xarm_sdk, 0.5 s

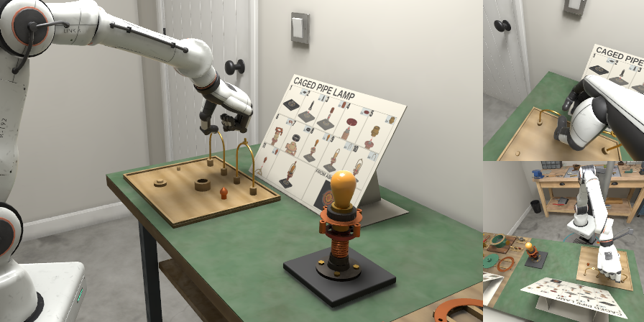R 493 535 124, -18 33 -93, 89 46 -1, 4, tips 25 48 154, 25 86 156, 9 61 105, -14 57 94, -30 56 85. Camera 477 -853 554, 5 94 -35, 100 -6 -1
arm.set_servo_cartesian([492.9, 535.2, 123.9, -179.6, -22.0, 117.1])
arm.set_gripper_position(26)
arm.move_thumb(24.8, 48.0, 154.4)
arm.move_index(25.5, 85.6, 156.4)
arm.move_middle(8.8, 61.4, 105.2)
arm.move_ring(-14.3, 56.7, 94.0)
arm.move_little(-30.2, 55.5, 84.9)

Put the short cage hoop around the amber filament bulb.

arm.set_servo_cartesian([491.1, 539.4, 111.5, -179.7, -22.0, 117.0])
arm.set_gripper_position(29)
arm.move_thumb(24.7, 48.1, 154.3)
arm.move_index(25.3, 85.7, 156.5)
arm.move_middle(8.7, 61.5, 105.3)
arm.move_ring(-14.4, 56.7, 94.1)
arm.move_little(-29.8, 55.6, 85.0)
